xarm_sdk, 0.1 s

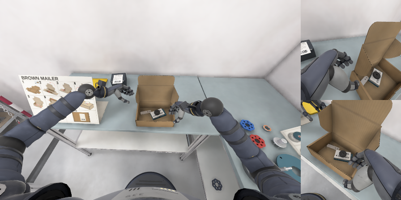R 434 -114 977, -15 34 -93, 97 21 -8, 44, tips 15 17 124, 21 76 125, 4 76 125, -12 77 122, -27 79 109. L 548 136 1004, -12 -71 -69, -98 21 -5, 53, tips 15 -14 124, 21 -81 125, 4 -82 125, -13 -81 121, -27 -84 110. Base. Head 1 49. Camera 128 2 1467, 65 2 -76, 2 -100 0
right.set_servo_cartesian([433.8, -113.6, 977.3, -175.1, -21.3, 100.6])
right.set_gripper_position(389)
right.move_thumb(15.0, 17.3, 124.0)
right.move_index(20.9, 76.4, 125.5)
right.move_middle(3.7, 76.1, 125.0)
right.move_ring(-12.2, 76.8, 121.6)
right.move_little(-27.3, 78.8, 109.3)
left.set_servo_cartesian([548.3, 136.1, 1003.9, -175.6, -45.8, -105.5])
left.set_gripper_position(467)
left.move_thumb(15.2, -13.9, 124.0)
left.move_index(20.9, -81.1, 125.4)
left.move_middle(4.0, -82.2, 125.2)
left.move_ring(-12.7, -81.0, 121.5)
left.move_little(-27.2, -83.5, 109.6)
base.move(0.0, 0.0, 0.0)
head.move(1.4, 49.1)

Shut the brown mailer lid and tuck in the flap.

right.set_servo_cartesian([447.1, -166.3, 983.0, -178.1, -28.9, 107.1])
right.set_gripper_position(403)
right.move_thumb(15.1, 16.0, 124.0)
right.move_index(20.9, 76.1, 125.5)
right.move_middle(4.5, 75.9, 124.9)
right.move_ring(-12.1, 77.5, 121.6)
right.move_little(-27.3, 79.9, 109.3)
left.set_servo_cartesian([554.0, 127.5, 1009.7, -179.1, -50.5, -104.5])
left.set_gripper_position(426)
left.move_thumb(15.2, -14.7, 123.9)
left.move_index(20.9, -79.2, 125.4)
left.move_middle(4.3, -80.1, 125.2)
left.move_ring(-12.7, -80.2, 121.4)
left.move_little(-27.2, -82.8, 109.4)
base.move(0.1, 0.0, 0.0)
